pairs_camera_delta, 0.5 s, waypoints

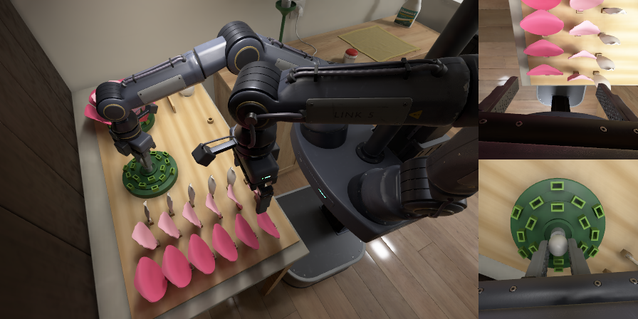R -288 3 719, -1 60 80, 87 40 -28, 26. L 21 49 495, -1 59 80, -36 -75 55, 110. Base. Camera 684, 2 -59 -80

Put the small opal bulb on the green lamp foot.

R: position x=-1 y=-2 z=+2 rotation rx=+0.1 ry=-0.3 rz=-0.5 grip=+11 | L: position x=+0 y=+0 z=+0 rotation rx=+0.0 ry=+0.0 rz=+0.0 | base forward=+0 left=+0 turn_left=+0.0
